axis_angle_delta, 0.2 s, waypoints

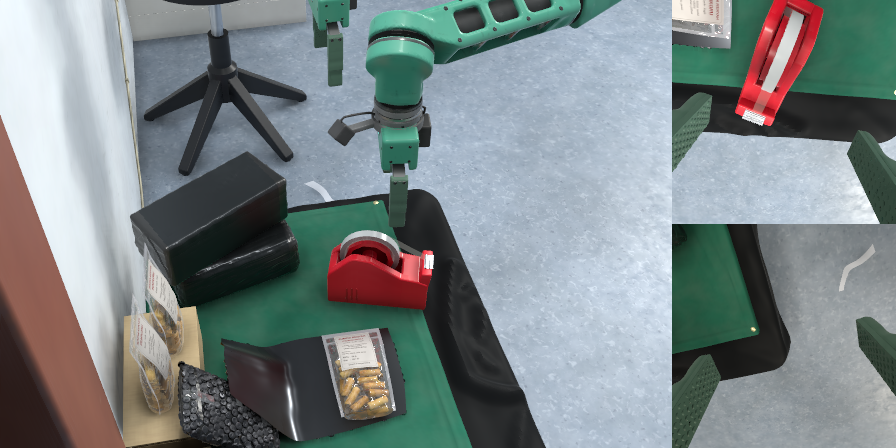R 327 37 265, 0 0 -100, 0 -100 0, 104. L 289 317 214, -1 0 -100, -19 -98 0, 104. Base. Camera 550 1137 1005, -15 -69 -71, -98 21 -1

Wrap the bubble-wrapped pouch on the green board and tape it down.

right position: 0.0 0.0 0.0; rotation: 0.26 0.96 -0.09 0.1
left position: 1.6 0.7 -3.6; rotation: 0.06 -0.10 -0.99 6.0
